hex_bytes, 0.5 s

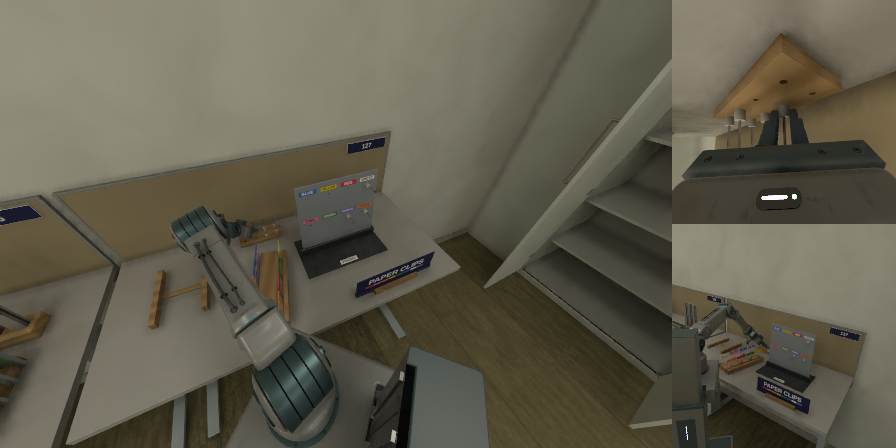R -397 750 769, 27 66 70, -93 0 36, 15. Base. Head -69 43. Camera 787, 0 68 73, 100 0 0

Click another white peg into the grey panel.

781803792800800800E1A800800800800800
